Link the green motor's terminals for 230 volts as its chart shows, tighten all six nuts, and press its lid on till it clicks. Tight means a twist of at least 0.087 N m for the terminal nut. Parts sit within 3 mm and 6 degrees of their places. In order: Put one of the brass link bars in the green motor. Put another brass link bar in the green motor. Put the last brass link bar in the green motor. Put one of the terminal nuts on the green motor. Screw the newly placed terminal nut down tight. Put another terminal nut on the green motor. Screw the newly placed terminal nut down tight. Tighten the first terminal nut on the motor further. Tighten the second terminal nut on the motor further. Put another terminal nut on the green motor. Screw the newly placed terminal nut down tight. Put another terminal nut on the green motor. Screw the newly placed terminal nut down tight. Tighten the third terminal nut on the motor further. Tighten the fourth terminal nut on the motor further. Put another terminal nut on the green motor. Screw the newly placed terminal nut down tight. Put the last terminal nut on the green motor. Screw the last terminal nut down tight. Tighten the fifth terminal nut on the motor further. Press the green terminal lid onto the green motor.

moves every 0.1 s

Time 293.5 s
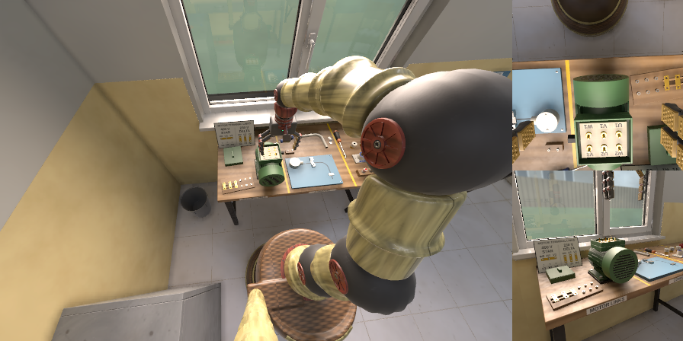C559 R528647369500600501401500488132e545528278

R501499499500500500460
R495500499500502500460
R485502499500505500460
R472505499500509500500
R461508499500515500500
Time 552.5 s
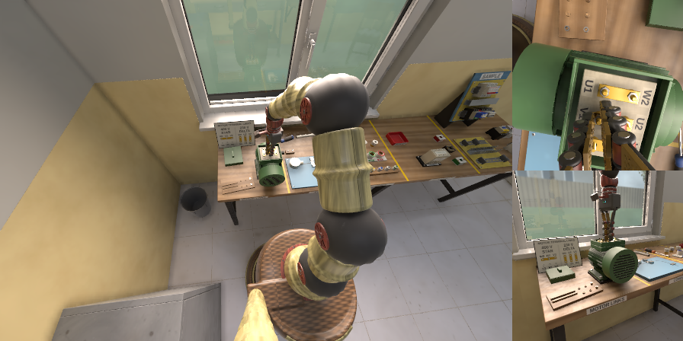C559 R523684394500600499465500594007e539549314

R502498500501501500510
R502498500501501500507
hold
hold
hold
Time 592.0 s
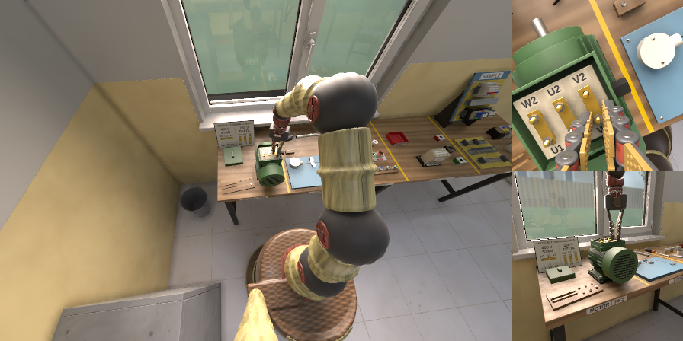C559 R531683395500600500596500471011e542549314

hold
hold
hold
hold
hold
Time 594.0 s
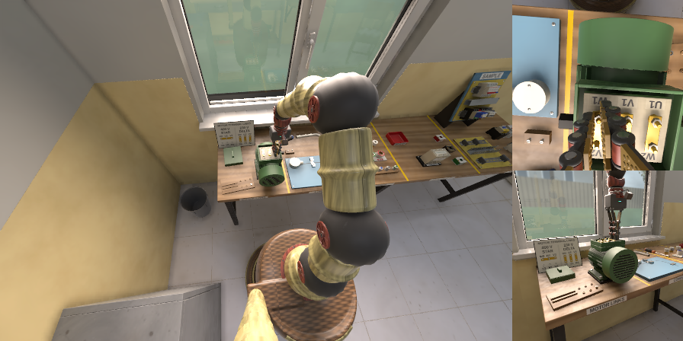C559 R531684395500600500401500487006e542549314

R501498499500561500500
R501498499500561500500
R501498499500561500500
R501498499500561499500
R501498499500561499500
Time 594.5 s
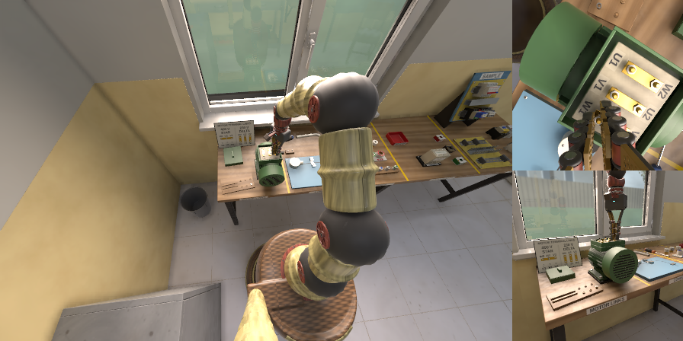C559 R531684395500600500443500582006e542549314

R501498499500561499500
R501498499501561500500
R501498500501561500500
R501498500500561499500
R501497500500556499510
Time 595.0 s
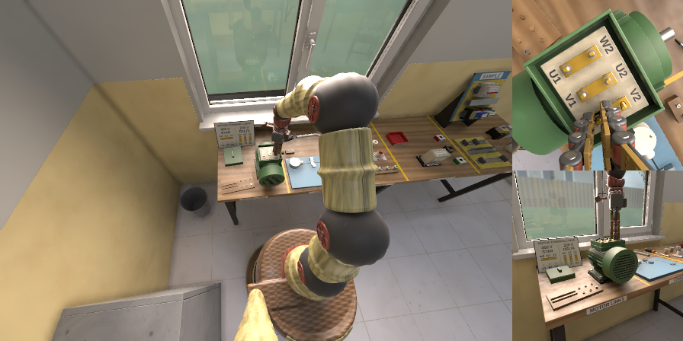C559 R531684395500600500537500593006e542549314

R501497500500536499508
R501497499501515500500
Re498499506
hold
R501499499
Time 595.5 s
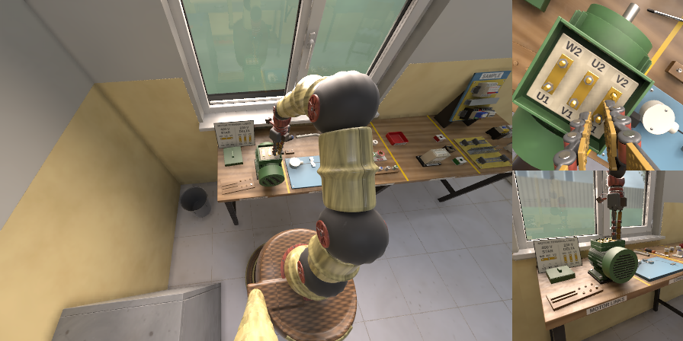C559 R531683395500600500573500568014e542548314

R501499499500495500500
R502497499500475500500
R502496498500454500500
R502496499500442500500
R501497499500439500500
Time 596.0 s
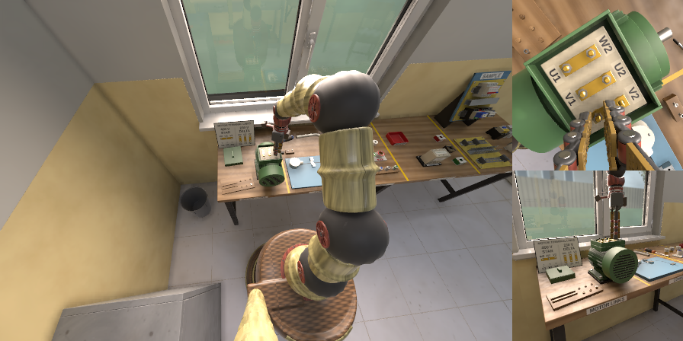C559 R531683395500600500527500596014e542547313

R501498499500439501500
R502498499500439501500
R502498499500439501500
R502498500500439500500
R501499500500439500500
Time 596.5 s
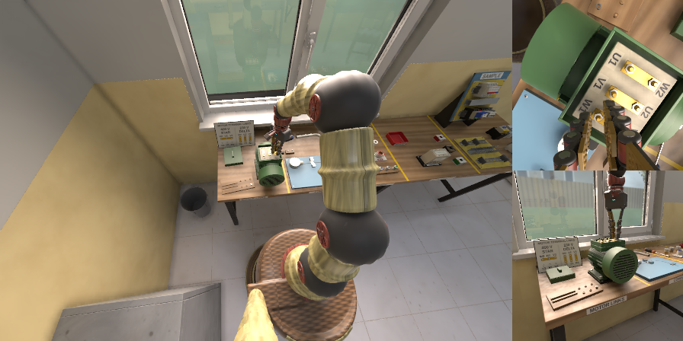C559 R531682395500600500426500568014e542547313

R501499499500439500500
R501499499500440501500
R501498499500440501500
R501498500500439500500
R501498500500439500500
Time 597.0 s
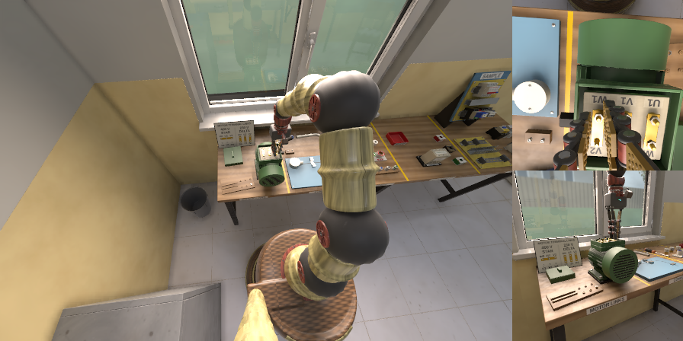C559 R531682395500600500406500466014e542548314

R501499500500439501500
R501499499500439501500
R500499499501439501500
R500498499501439500500
R500499499500439500500
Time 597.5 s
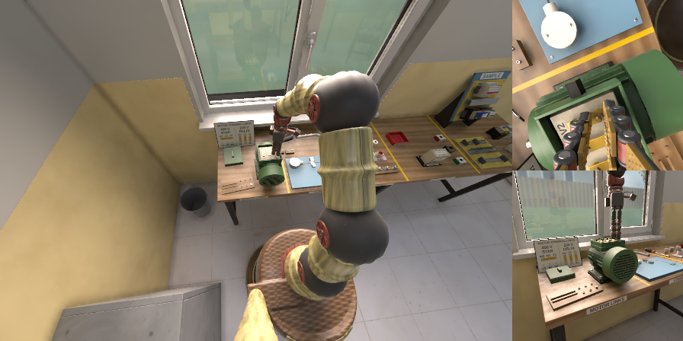C559 R531682395500600500476500403014e542548314

R501500499500439500500
R501501499500439501500
R501501498500440501500
R501500498500440501500
R500500498500443501486
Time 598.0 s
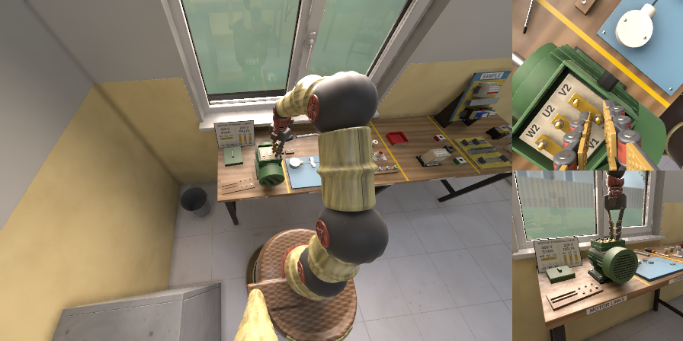C559 R531683395500600500575500433014e542548314

R500500499500463500500
R501499499501485500500
hold
hold
hold
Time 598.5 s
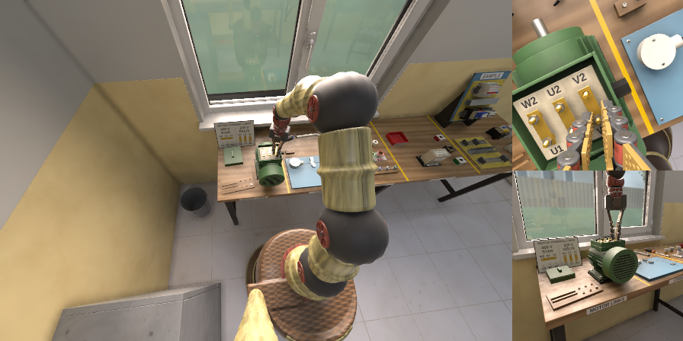C559 R531684395500600500596500472008e542548314

hold
hold
hold
hold
hold
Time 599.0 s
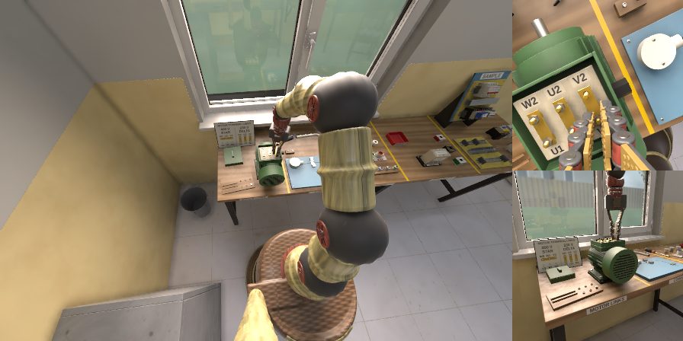C559 R531684395500600500596500472006e542548314

hold
R502498499500524500500
R502498500500549500500
R502498500499560500500
R502498500499561500500
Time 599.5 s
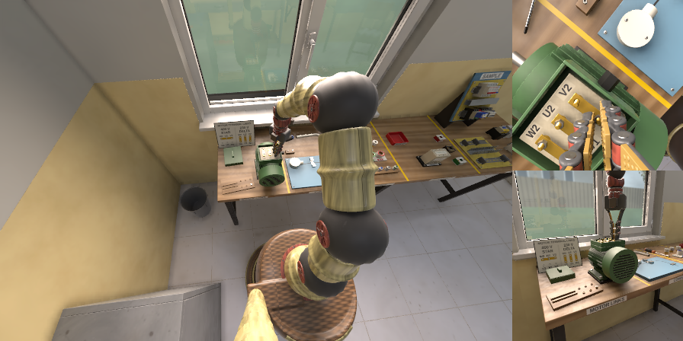C559 R531684395500600500575500434006e542548314

R502498499500561499500
R502498499500561499500
R502498499500561499500
R502498499500561500500
R502498499500560500500
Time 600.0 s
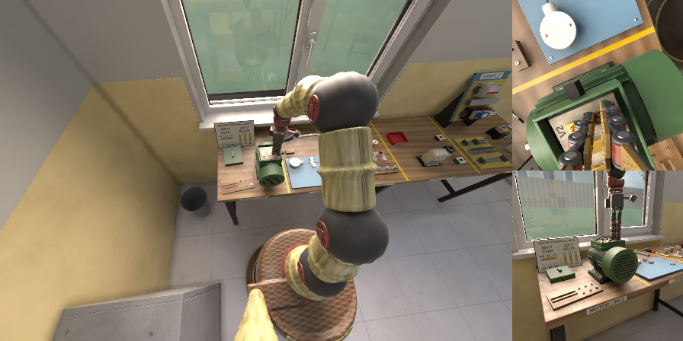C559 R531684395500600500465500406006e542548314

R502498499499560500500
R502498499499561500500
R502498499500561499500
R501498499500561499500
R501498499500561500500
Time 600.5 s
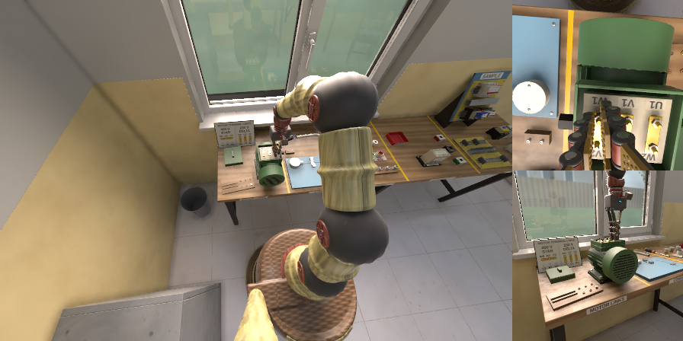C559 R531684395500600500403500476006e542548314

R501498499500561500500
R501498499500561500500
R501498499500561499500
R501498499500561499500
R501498499500561499500
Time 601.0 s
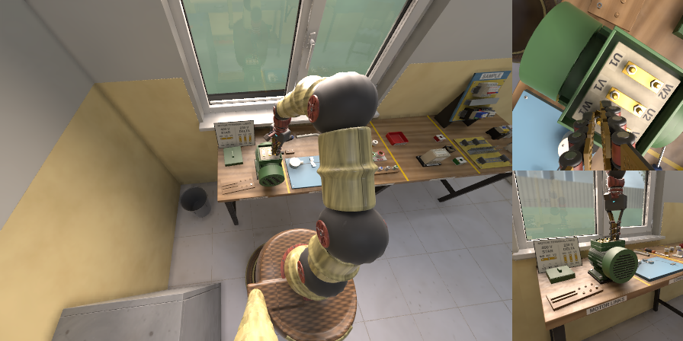C559 R531684395500600500434500576006e542548314

R501498499501561500500
R501498499501561499500
R501498499500561499500
R501497500500560499500
R501497500500556499510
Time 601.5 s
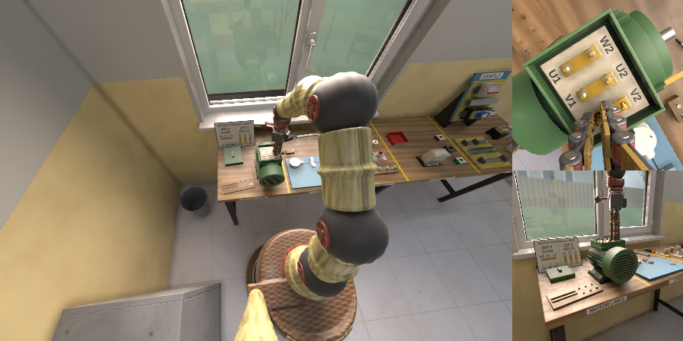C559 R531684394500600500547500588006e542548314

R501496499501537499508
hold
R502497499500502500500
hold
R501499499
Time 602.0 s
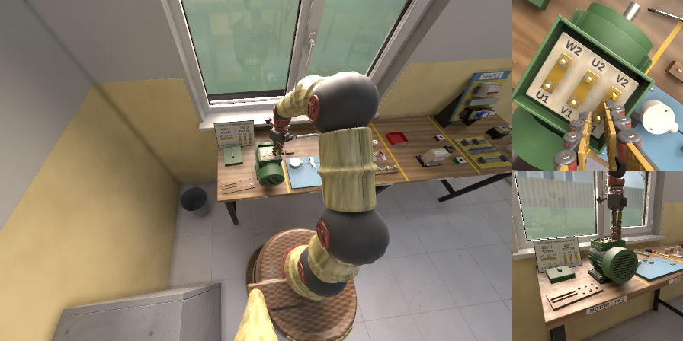C559 R531683395500600500573500569014e542548314

R500499499500496500500
R501497499500476500500
R501496499500454501500
R502495499501442501500
R502497499501439501500
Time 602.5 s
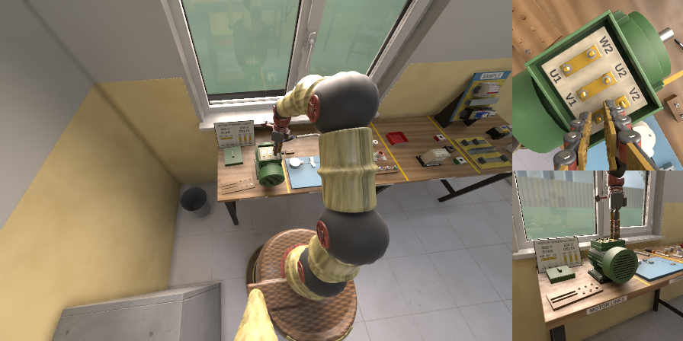C559 R531683395500600500527500596014e542548313

R502497499500439500500
R502498499500439500500
R501498500500439501500
R501499499500439501500
R502498500500439500500
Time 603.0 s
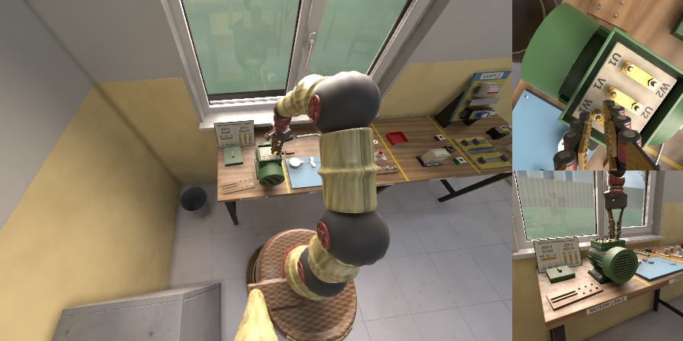C559 R531682395500600500427500568014e542548313

R502498500500439500500
R501498500500439501500
R501499499500439501500
R501499499500440501500
R501498500500440500500
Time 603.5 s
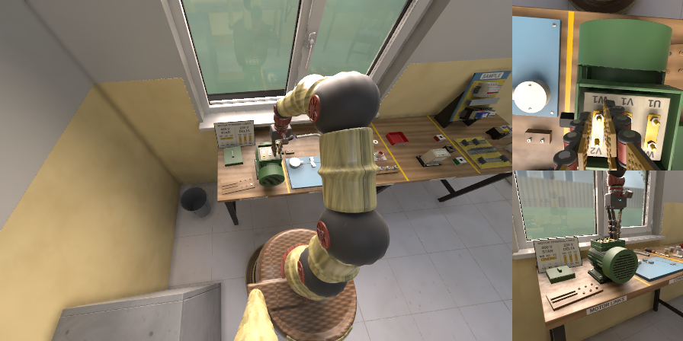C559 R531682395500600500403500476014e542548313

R501498500501439500500
R500498500501439501500
R500499499500439501500
R500499499500439500500
R501500499500439500500
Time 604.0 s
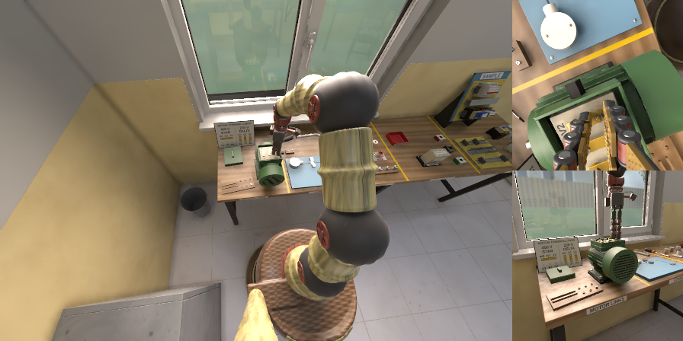C559 R531682395500600500486500401014e542548314

R501500499500439501500
R501500499500439501500
R500501498501439501500
R500501498501439501500
R501500498500443500486
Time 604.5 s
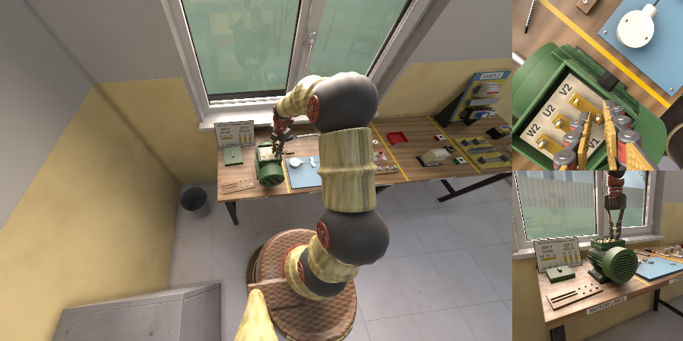C559 R531683395500600500582500442014e542548314

R501500499500464500500
R501499499500486500500
hold
hold
hold
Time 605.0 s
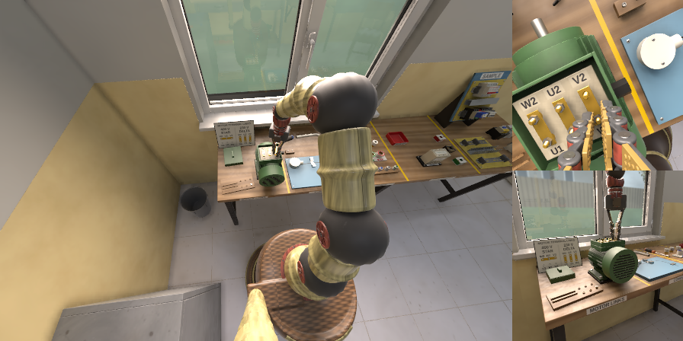C559 R531684395500600500596500472008e542549314

hold
hold
hold
hold
R502498499500524500500
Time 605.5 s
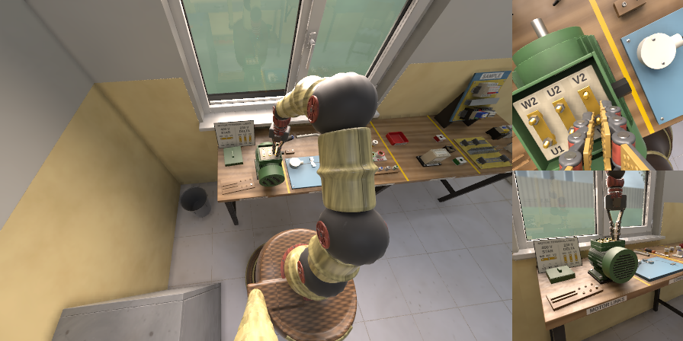C559 R531684395500600500596500471006e542549314

R502498499500548500500
R502498500500560500500
R502498499500561499500
R502498499500561499500
R502498499500560499500
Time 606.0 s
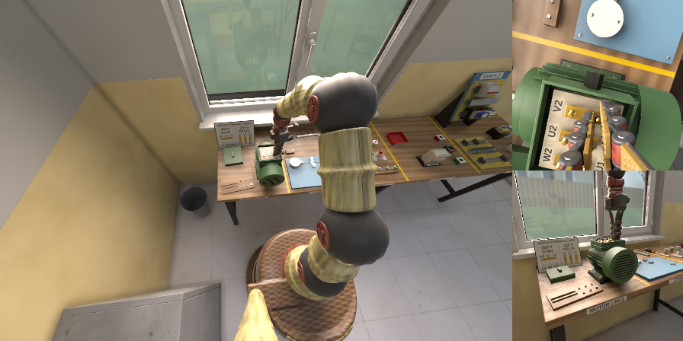C559 R531684395500600500540500408006e542549314

R502498499500560500500
R502498499499560500500
R502498499499561500500
R502498499500561499500
R502498499500561499500
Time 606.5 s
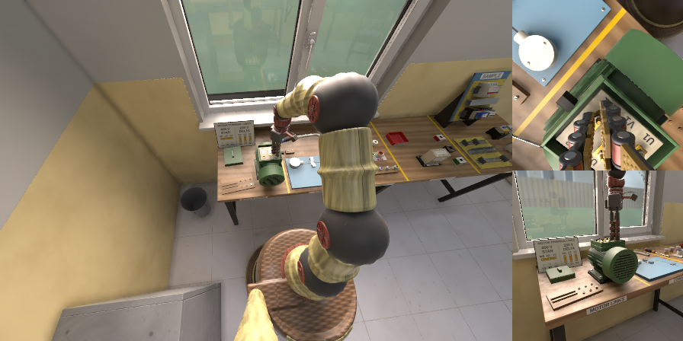C559 R531684395500600500429500429006e542549314

R502498499500561500500
R502498499500561500500
R502498499500560500500
R501498499500560500500
R501498499500561499500
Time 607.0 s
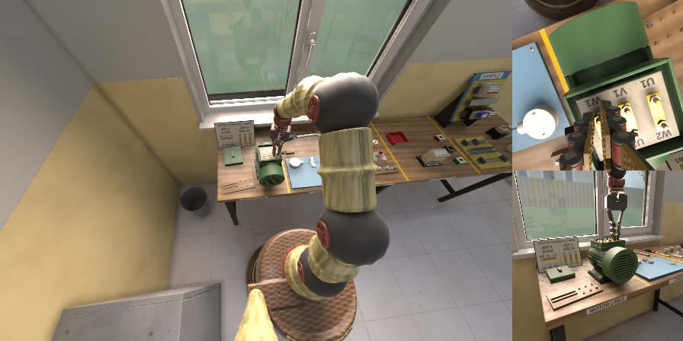C559 R531684395500600500402500519006e542549314

R501498499500561499500
R501498499500560500500
R501498499500560500500
R501498499500561499500
R501498499500561499500
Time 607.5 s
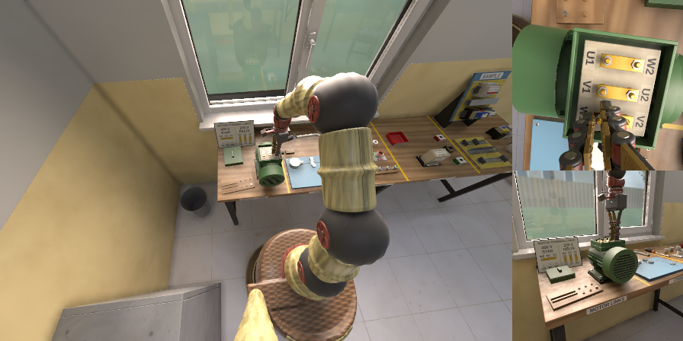C559 R531684395500600500482500598006e542549314

R501498499500560499500
R501498499501553499500
R501498499500545499500
R502498499500538500500
R502498499500532500500
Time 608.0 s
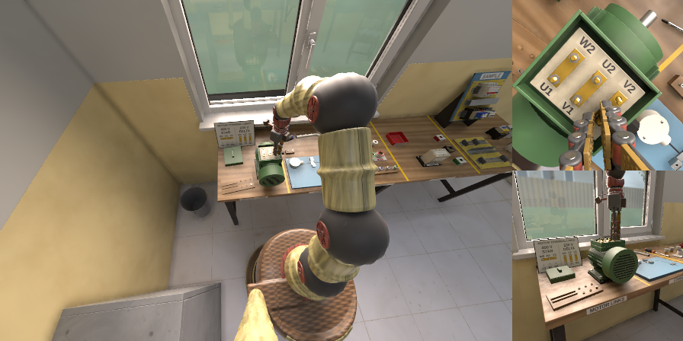C559 R531684395500600500564500577007e542549314

R502498499500526500500
R502498499500519499500
R502498499500511499500
hold
hold
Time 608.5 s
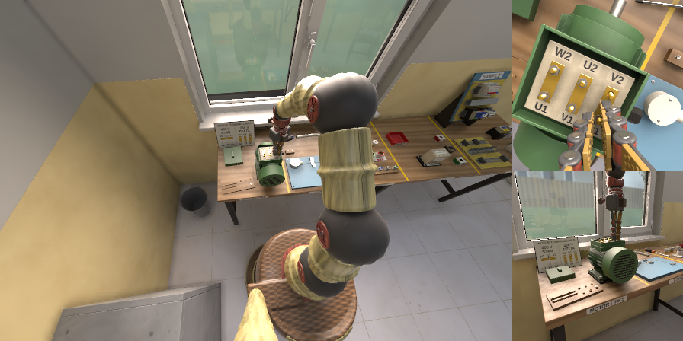C559 R531684395500600500583500556007e542549314

R502498499500501500510
R502498499500501500507
hold
Re498498506
hold
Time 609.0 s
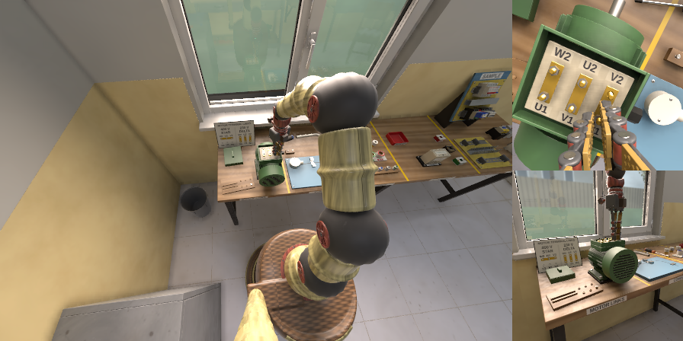C559 R531684395500600500584500555009e542548314

hold
hold
hold
R501489499
R499479498500499500500
